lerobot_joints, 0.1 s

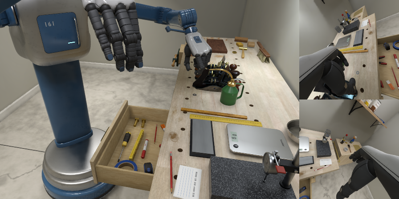R joints 95 17 -64 83 57 -99 56, 838 6 681, 0 0 -100, 100 0 0, 136, tips 21 -15 175, 30 148 177, 6 149 178, -18 150 173, -40 147 146. L joints -23 74 27 122 69 -66 17, 580 531 388, -1 1 -100, -99 14 2, 32, tips 22 -27 165, 23 -99 157, 9 -62 106, -14 -57 94, -30 -55 85. Torso joints 416. Camera 1337 -226 873, -71 46 -53, 55 84 0
{"right_j1.pos": 94.6, "right_j2.pos": 16.8, "right_j3.pos": -64.4, "right_j4.pos": 82.6, "right_j5.pos": 56.9, "right_j6.pos": -98.9, "right_j7.pos": 56.0, "right_grip.pos": 100, "right_thumb_x.pos": 21.2, "right_thumb_y.pos": -15.5, "right_thumb_z.pos": 175.3, "right_index_x.pos": 29.9, "right_index_y.pos": 148.4, "right_index_z.pos": 177.0, "right_middle_x.pos": 5.6, "right_middle_y.pos": 149.1, "right_middle_z.pos": 178.0, "right_ring_x.pos": -17.8, "right_ring_y.pos": 149.7, "right_ring_z.pos": 172.7, "right_little_x.pos": -39.9, "right_little_y.pos": 147.0, "right_little_z.pos": 145.9, "left_j1.pos": -22.6, "left_j2.pos": 74.1, "left_j3.pos": 27.2, "left_j4.pos": 122.1, "left_j5.pos": 68.5, "left_j6.pos": -66.0, "left_j7.pos": 17.1, "left_grip.pos": 24, "left_thumb_x.pos": 22.2, "left_thumb_y.pos": -27.3, "left_thumb_z.pos": 164.5, "left_index_x.pos": 23.4, "left_index_y.pos": -99.4, "left_index_z.pos": 157.1, "left_middle_x.pos": 8.6, "left_middle_y.pos": -61.9, "left_middle_z.pos": 105.7, "left_ring_x.pos": -13.9, "left_ring_y.pos": -56.8, "left_ring_z.pos": 93.7, "left_little_x.pos": -30.0, "left_little_y.pos": -55.4, "left_little_z.pos": 85.0, "t1.pos": 415.9}

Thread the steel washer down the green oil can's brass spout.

{"right_j1.pos": 94.6, "right_j2.pos": 16.8, "right_j3.pos": -64.4, "right_j4.pos": 82.6, "right_j5.pos": 56.9, "right_j6.pos": -98.9, "right_j7.pos": 56.0, "right_grip.pos": 100, "right_thumb_x.pos": 21.2, "right_thumb_y.pos": -15.5, "right_thumb_z.pos": 175.3, "right_index_x.pos": 29.9, "right_index_y.pos": 148.4, "right_index_z.pos": 177.0, "right_middle_x.pos": 5.6, "right_middle_y.pos": 149.1, "right_middle_z.pos": 178.0, "right_ring_x.pos": -17.8, "right_ring_y.pos": 149.7, "right_ring_z.pos": 172.7, "right_little_x.pos": -39.9, "right_little_y.pos": 147.0, "right_little_z.pos": 145.9, "left_j1.pos": -22.8, "left_j2.pos": 74.3, "left_j3.pos": 20.6, "left_j4.pos": 120.1, "left_j5.pos": 64.3, "left_j6.pos": -59.0, "left_j7.pos": 18.1, "left_grip.pos": 20, "left_thumb_x.pos": 23.2, "left_thumb_y.pos": -30.3, "left_thumb_z.pos": 156.6, "left_index_x.pos": 24.7, "left_index_y.pos": -92.9, "left_index_z.pos": 156.9, "left_middle_x.pos": 8.7, "left_middle_y.pos": -61.9, "left_middle_z.pos": 106.0, "left_ring_x.pos": -13.9, "left_ring_y.pos": -56.8, "left_ring_z.pos": 93.7, "left_little_x.pos": -30.3, "left_little_y.pos": -55.1, "left_little_z.pos": 85.4, "t1.pos": 415.8}
